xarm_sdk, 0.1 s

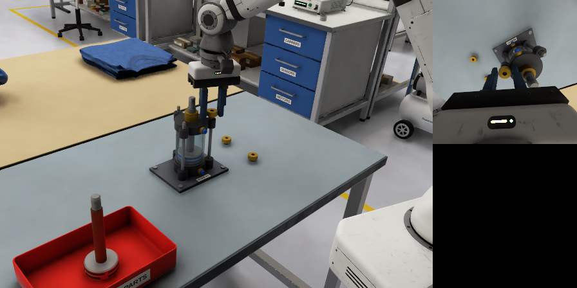R 510 315 165, 0 0 -100, 6 100 0, 32. Camera -327 716 611, 77 -39 -50, -41 -91 7
arm.set_servo_cartesian([509.9, 314.7, 164.6, -179.8, -0.1, 176.5])
arm.set_gripper_position(244)

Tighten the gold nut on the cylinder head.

arm.set_servo_cartesian([509.4, 314.6, 164.9, -180.3, -0.1, 200.8])
arm.set_gripper_position(0)
